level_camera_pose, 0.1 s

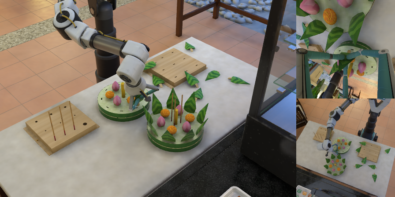R -44 965 1213, 8 86 51, -98 15 -9, 10, tips 0 -10 166, 9 4 166, -12 6 167. Base. Camera 1056, -1 62 78, 100 1 0
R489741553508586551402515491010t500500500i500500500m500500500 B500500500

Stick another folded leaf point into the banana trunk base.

R489741553505586550401512489000t500502500i497500498m505496497
